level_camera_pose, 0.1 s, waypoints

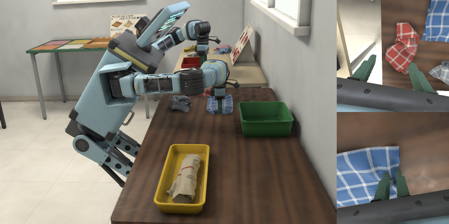R 218 631 1652, 0 100 0, -12 0 -99, 14. L 175 484 2013, 1 100 0, -30 0 -95, 70. Base. Camera 645, -2 35 93, 100 6 0
R555658663500600500488500401014 L544621753501600500470500405070 B500500500

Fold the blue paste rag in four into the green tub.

R555658663500600500489500401009 L544621753500600500469500405070 B499499500
